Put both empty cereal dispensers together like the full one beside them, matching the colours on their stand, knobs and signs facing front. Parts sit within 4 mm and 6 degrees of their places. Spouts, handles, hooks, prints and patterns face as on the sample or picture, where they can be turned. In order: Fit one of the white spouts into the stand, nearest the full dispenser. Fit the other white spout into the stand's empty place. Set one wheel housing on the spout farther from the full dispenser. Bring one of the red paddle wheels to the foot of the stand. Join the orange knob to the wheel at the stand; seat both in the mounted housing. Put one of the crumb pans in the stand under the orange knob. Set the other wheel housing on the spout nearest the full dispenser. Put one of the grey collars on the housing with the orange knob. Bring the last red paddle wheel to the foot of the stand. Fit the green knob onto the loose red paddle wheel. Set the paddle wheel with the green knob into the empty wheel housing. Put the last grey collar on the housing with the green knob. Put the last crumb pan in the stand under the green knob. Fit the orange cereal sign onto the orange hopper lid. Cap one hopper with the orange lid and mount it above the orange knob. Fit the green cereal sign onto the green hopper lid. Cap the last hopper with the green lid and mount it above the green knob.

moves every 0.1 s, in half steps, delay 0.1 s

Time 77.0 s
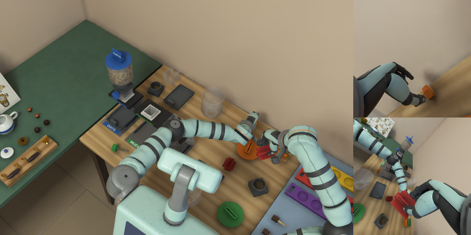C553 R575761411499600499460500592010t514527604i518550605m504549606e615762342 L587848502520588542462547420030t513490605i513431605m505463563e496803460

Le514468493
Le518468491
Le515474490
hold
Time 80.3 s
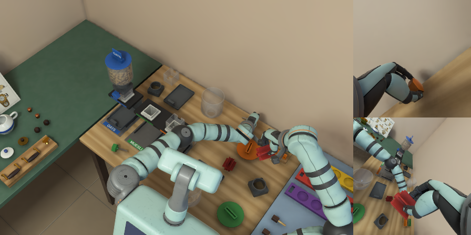C553 R575761412499600499460500592010t514527604i519549605m504549606e615762342 L590854508520588542462547420017t513481604i514440605m505463554e503802455

L478408475m500499498e470436529
L471404465e464436527
L467412456e462440522
L463426449e463448516
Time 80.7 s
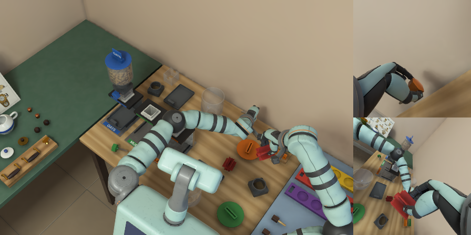C553 R575761411499600500460500592010t514527604i519549605m504549606e615762342 L585834501521588543462547421018t513481604i514440605m505462553e494786461

L461448448e469462514
L462468452e474476511
L472482463e485486505
R497496499
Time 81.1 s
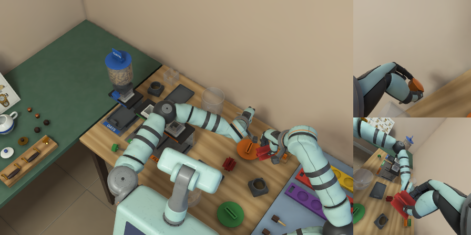C553 R574761411499600499460500592010t514527604i519549605m504549606e615762342 L578827491521588543462547421018t513481604i514440605m505462553e487779464

L496496496
hold
hold
R496490497502500499500 L496488497e497516504
R493472495t502517494e495478494 L496470496502500499500e489536505
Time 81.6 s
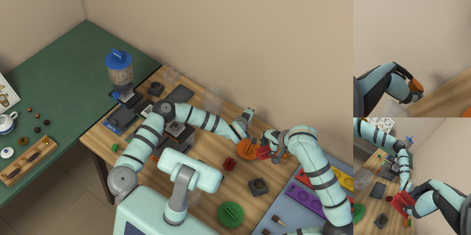C553 R575761411500600500460500592010t514527604i519549605m504549606e615761341 L578826490520588542462547420018t513481604i514440605m505462553e487780464

R492454493502500499500e489456488 L496452497e486546498
R492446493e487448488 L495442498t503480495e489544488
R494446496e487450496 L495448498e496546479
R499458503e490460498 L497462499e502540472
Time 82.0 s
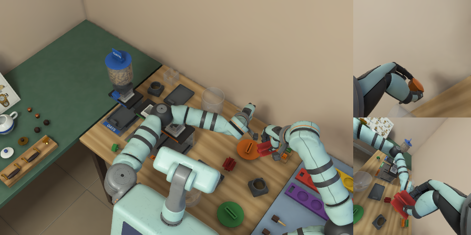C553 R573751410500600501460499592010t514527604i519549605m504548605e612750338 L577815490520588543462548421018t513481604i514440605m505462553e484789462

R503468505e492464497 L501474502e504538464
R504476504e496468496 L501484502e509542455
R502492504498500501500e499484498 L498498501500500500500e511552454
R499500503 L497506499e509540473
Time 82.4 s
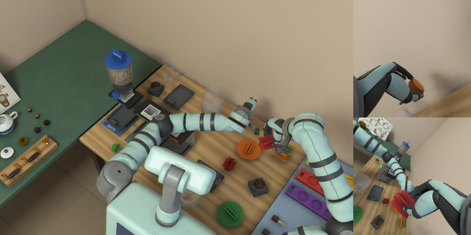C553 R574745411500600500460500592010t514527604i519549605m504548605e610743337 L577810490520588542462547420018t514481605i514440605m505462553e486798453

L498504501e505518493
hold
hold
L483466493502516499500
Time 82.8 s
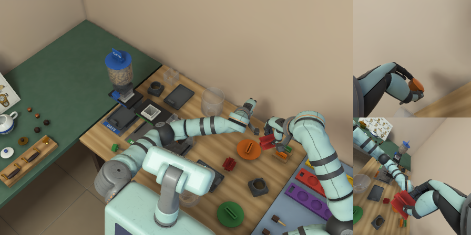C553 R575746412499600500460500592010t514527604i519549605m504548605e611743337 L578811491520588542462547420018t514481605i514440605m505462553e486800453

L465440488500532500500
L445430483499542498500
L426432477499550498500
L408450463500556500500e373480541
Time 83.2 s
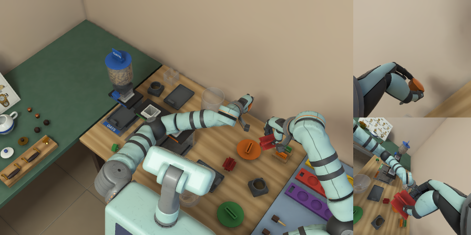C553 R574745411499600500460500592010t514527604i519549605m504548605e611743337 L567798487532588535440547436018t514481605i514440605m505462553e469797461

L396474453500558500500
L391500447498558501500
L392520444498556501500
L395532443498554501500
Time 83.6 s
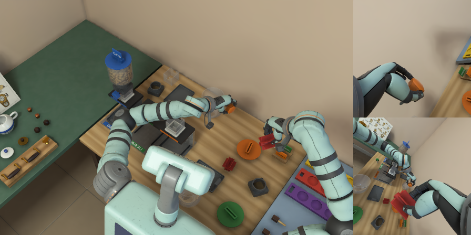C553 R574745412499600500460500592010t514527604i519549605m504548605e611743337 L547797477543588521420548463018t514481605i514440605m505462553e437796464

L400540443498554501500
L402544442498552501500
L403548443497550499500e400490456
L404550443497546499500e415512451
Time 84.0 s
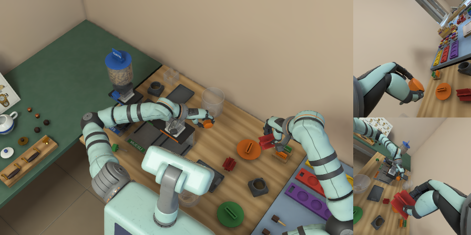C553 R574745412499600500460500592010t514527604i519549605m504548605e611743337 L525807464547588503412547497018t514481605i514440605m505462553e410793456

L407552443498544501500e429528448
L409552443498544501500e442538446
L409554443498542501500
L408558445498538501500
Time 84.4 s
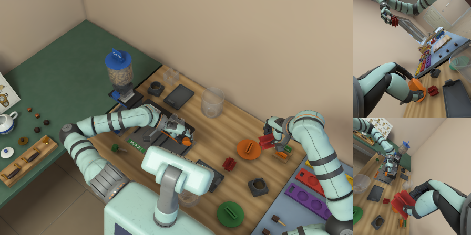C553 R574745412499600500460500592010t514527604i519549605m504548605e611743337 L505819452546588487416548525018t514481605i514440605m505462553e395799443

L409560447498536501500
L411566451498532501500
L416572457498528501500
L427582465498526501500
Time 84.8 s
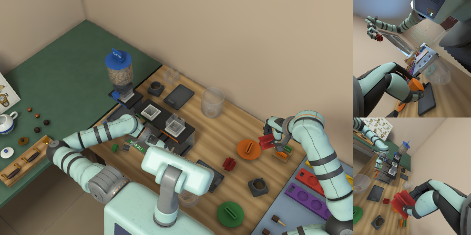C553 R574745412499600500460500592010t514527604i519549605m504548605e611743337 L483835440541588475426548547018t514481605i514440605m505462553e385806429

L438588475499522503500
R501498497 L454582485499516503500
L470572495499510503500
L487556502
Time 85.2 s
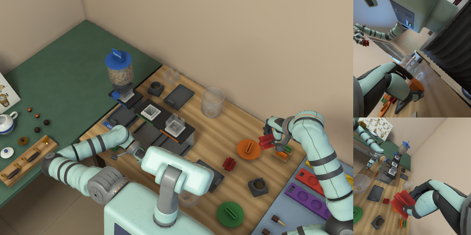C553 R574745412500600500460500592010t514527604i519549605m504548605e611743337 L473852437538587470432549555018t514481605i514440605m505462553e385813423

L498538505501502502500
L502518504
L502504499
hold
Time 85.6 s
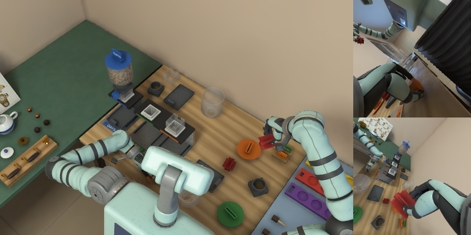C553 R574745412500600500460500592010t514527604i519549605m504548605e611743337 L472860438537588469433548556018t514481605i514440605m505462553e387816423

hold
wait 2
L501496497
L502496499
L502496499
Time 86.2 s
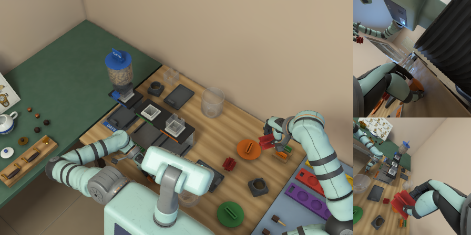C553 R574745412500600500460500592010t514527604i519549605m504548605e611743337 L472860438537588469432548556018t514481605i514440605m505462553e387816423

Rt503517494i497486494
hold
hold
R476506510500498500500
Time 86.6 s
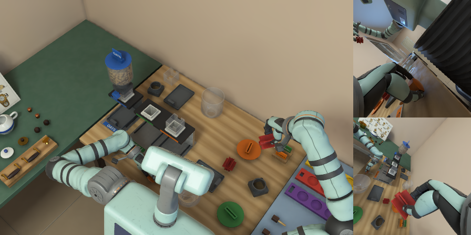C553 R574745412500600500460500592009t516527604i516550605m504547605e611743337 L473860438537588469432548556018t514481605i514440605m505462553e387816423

R450518525500494500500t500516495
R430534535502492499500
R418548541503490501500
R416558542501488502500
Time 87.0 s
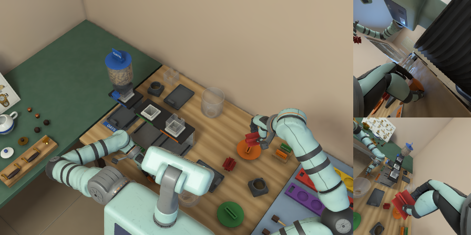C553 R560753419500600500455500589009t516527604i516550605m504547605e609745347 L472860438537588469432548556018t514481605i514440605m505462553e387816423

R416568542501488502500t498517495m500492496
R417574539501488502500
R419576538503488501500
R420580537503488501500
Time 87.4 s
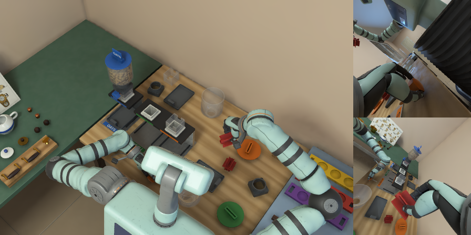C553 R541770429499600500447500585010t515527604i516550605m504547605e604752362 L472860438537588469432548556018t514481605i514440605m505462553e387816423

R422582537501488502500
R427584537501488502500
R428586536503488501500
R430588535503488501500
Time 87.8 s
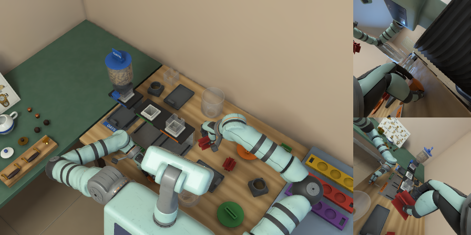C553 R524789438499600500439499579010t515527604i516550605m504547605e596762376 L472860438537588469432548556018t514481605i514440605m505462553e387816423

R433588536501488502500
R435590535501486502500t498517494
R436594534504486503500
R438596533504488503500
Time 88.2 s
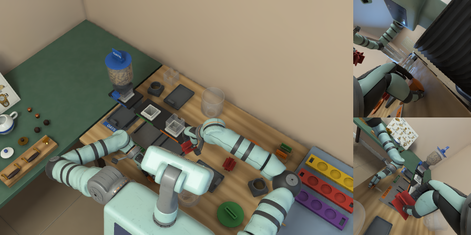C553 R509810446498600500431498573010t515527604i516550605m504548605e585777387 L472860438537588469432548556018t514481605i514440605m505462553e387816423

R442598531503488501500
R446600531503488501500
R451602531503488501500
R458600528503488501500
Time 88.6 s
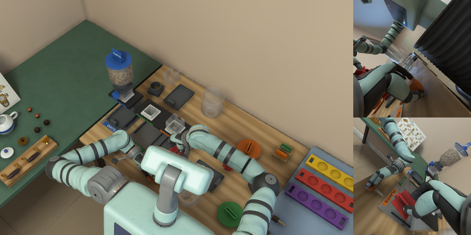C553 R497832454497600500425498566010t514527604i516550605m504548605e572792392 L472860438537588469432548556018t514481605i514440605m505462553e387816423

R464596522503490501500t497517494
R475586517502492499500
R484572512502494499500
R494556505501496502500
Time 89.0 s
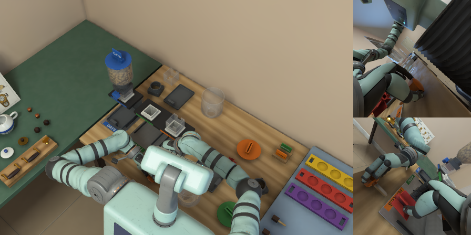C553 R490852459497600500420497560010t513526604i516549604m504548605e561804392 L472860438537588469432548556018t514481605i514440605m505462553e387816423

R500540500
R501522497
R501512497502500499500
R501514497
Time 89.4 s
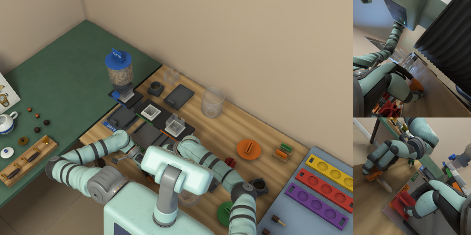C553 R490857459496600501420496560010t512526604i516549604m504548605e559807391 L472860437537588469432548556018t514481605i514440605m505462553e387816423

R501516497 Lt501479494
R504518498t503519494i501489496m500492497
hold
hold
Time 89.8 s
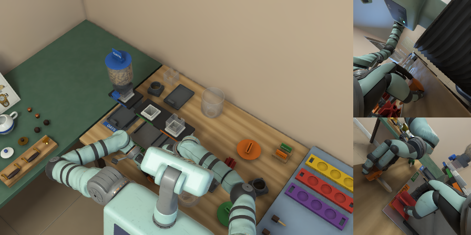C553 R490857459496600501420497560010t513527604i517550605m504548605e558807391 L472860437537588469432548556018t514481605i514440605m505462553e387816423

L502494508504504500500
L504492516507506501500
L504494512505504502500
hold
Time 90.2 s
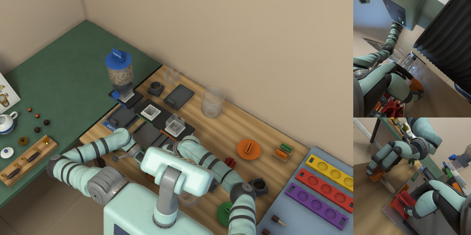C553 R490857459496600501420497560010t513527604i517550605m504548605e558807391 L473859440535589471434545560018t513481605i514440605m505462553e388815426

hold
L497496504501502502500
L496496506500504504500
L498496505
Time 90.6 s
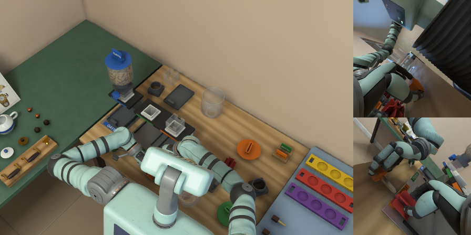C553 R490857459496600501420497560010t513527604i517550605m504548605e558807391 L472859441533590471434544561018t513481605i514440605m505462553e388815427

hold
hold
hold
L504498498499496498500
L505498497498494496500
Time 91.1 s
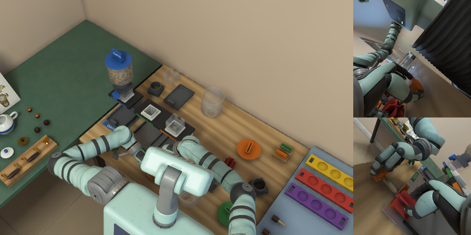C553 R490857459496600501420497560010t513527604i517550605m504548605e558807391 L473859441534590471433544560018t513481605i514440605m505462553e388815427

L507498501498496496500
L509498504
L509498509
L510498511
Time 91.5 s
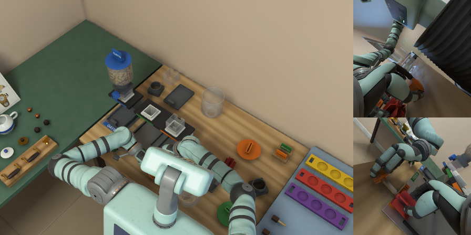C553 R490857459497600501420497560010t513527604i517550605m504548605e558807391 L474859442536589471433546558018t514481605i514440605m505462553e389816427

L512498514
L513496518
R501518497 L517496521
L517498521
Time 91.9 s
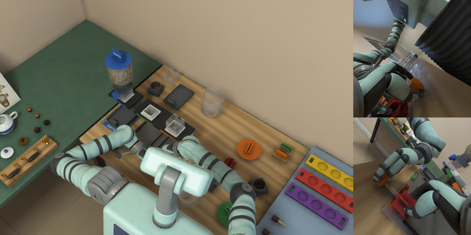C553 R490857459497600501420497560010t513527604i517550605m504548605e558807391 L477859444536589471433546558018t515481605i515440605m505462553e392817430

L517498521
L514498520
L509498513
hold
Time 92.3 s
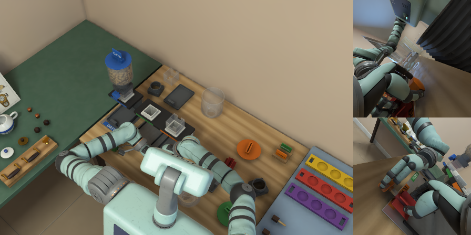C553 R490857459497600501420497560010t513527604i517550605m504548605e558807391 L479859447535589471433546559018t516481605i515440605m505462553e395818432

hold
hold
L506498508t501470488i503530488
L511498513t502463483i504536483
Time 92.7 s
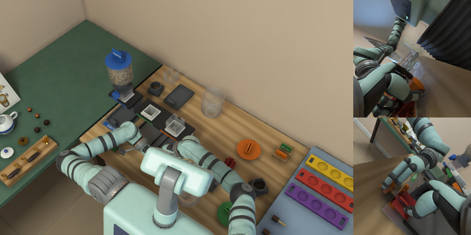C553 R490857459497600501420497560010t513527604i517550605m504548605e558807391 L480859448536589471433546559017t515480604i512440605m505462553e395818432

L512498516t502463482i505537482
L511498517t502462482i507538482
L511498517i506538481
L512498514
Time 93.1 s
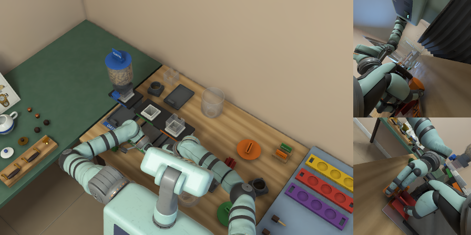C553 R490857459497600501420497560010t512527604i517550605m504548605e558807391 L481859450535589471433546559016t516479604i514439605m505462553e398819434

hold
hold
L502498504
L498498501
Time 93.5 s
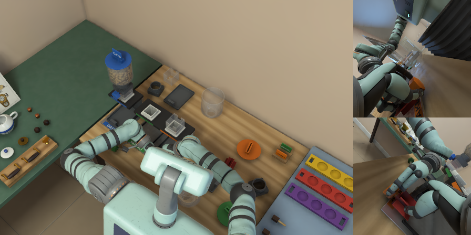C553 R490857460497600501420496560010t511527603i517550605m503549605e558807391 L482859451536589471433546559016t517479604i514439605m505462553e398819435

hold
hold
hold
L490496489
L479496475t500463482
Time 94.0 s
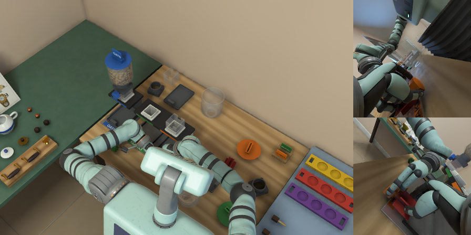C553 R490857459496600501420496560010t512527603i517550605m504549605e558807391 L481859450536589471433546558016t514480604i513440605m505462553e397818434

L473498469
L471498465
L471496465
L473496464
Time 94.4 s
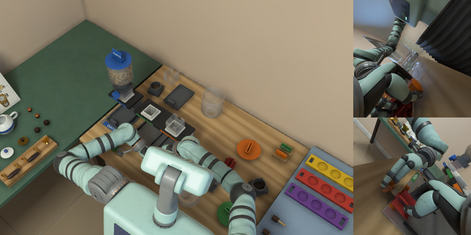C553 R490857459496600501420496559009t514527603i517550605m504548605e558807391 L475859443536589472433546558017t511480604i512440605m505462553e390816428

L473498464
L474498466
L483496479e486486489
L495498494
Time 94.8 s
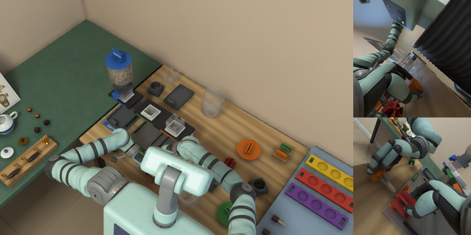C553 R490857459496600501420496559009t514528603i517550605m504548605e558807391 L470859437536589471433546558016t510480604i513440605m505462553e385814423

hold
Lt507462482
hold
hold
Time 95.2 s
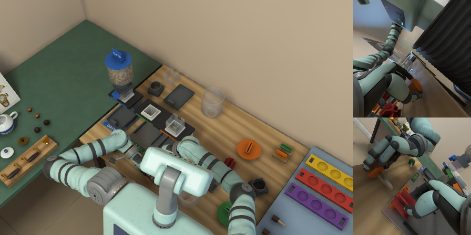C553 R490857459496600501420496559009t514528603i517550605m504548605e558807391 L470859437536589471433546558016t510480604i513440605m505462553e385813423

hold
hold
L503500501
hold
Lt508462482
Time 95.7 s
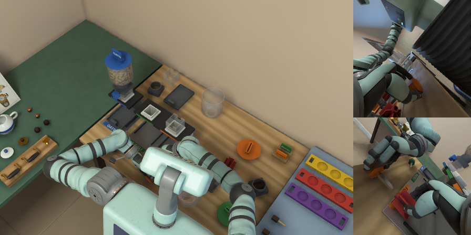C553 R490857459496600501420496559009t514528603i517550605m504548605e558807391 L470859437536589471433546558016t510480604i513440605m505462553e386814423

L500498500
hold
L501498502498498501500
L505500511493496504500
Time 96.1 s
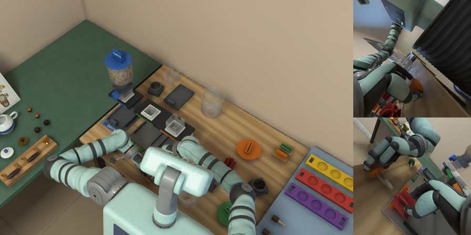C553 R490857459496600501420496559009t514528603i517550605m504548605e558807391 L470859437536589471433546558017t513480604i513440605m505462553e386814423

L511500517487494506500
L506500513
hold
hold
